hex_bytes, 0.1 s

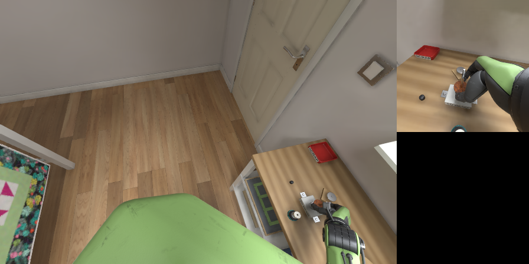R 496 715 79, -4 90 43, 100 0 9, 21, tips 15 22 125, 15 71 125, 6 44 68, -10 40 59. Base. Camera 789, 0 86 51, 100 0 0

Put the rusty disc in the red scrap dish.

85480A7547D77FF844EF8800800800800800800800800800800800800800800800
